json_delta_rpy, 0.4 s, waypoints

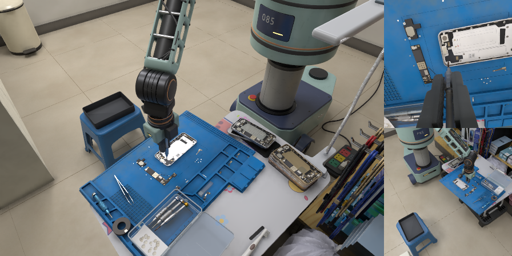R 701 87 489, 0 0 -100, -98 -18 0, 10. Camera 945 521 1083, -44 -55 -71, -77 63 -1

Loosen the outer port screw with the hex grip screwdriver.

{"arm": {"position": {"x": 6.8, "y": -6.9, "z": -4.8}, "rotation": {"roll": 0.0, "pitch": -0.1, "yaw": 0.0}, "grip": 0.00}}
